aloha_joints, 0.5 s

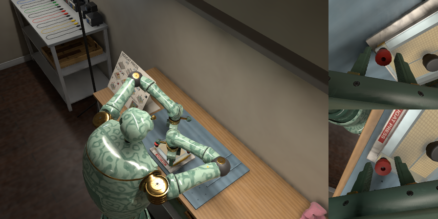R joints 101 20 -96 127 121 -102 4, 322 -36 953, 0 0 -100, 71 71 1, 44. L joints 119 28 -117 109 124 -81 53, 448 109 954, 1 0 -100, -71 -70 0, 47. Torso joints 298. Base. Camera -317 -775 2354, 43 55 -71, 80 -59 2
[2.069, 0.484, -2.037, 1.909, 2.171, -1.412, 0.927, 0.43, 1.771, 0.342, -1.669, 2.219, 2.103, -1.782, 0.074, 0.40, 0.298, 0.000, 0.000, 0.000]

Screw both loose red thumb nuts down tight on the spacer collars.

[2.066, 0.484, -2.035, 1.906, 2.173, -1.413, 0.916, 0.16, 1.772, 0.345, -1.669, 2.217, 2.105, -1.780, 0.077, 0.17, 0.298, 0.000, 0.000, 0.000]
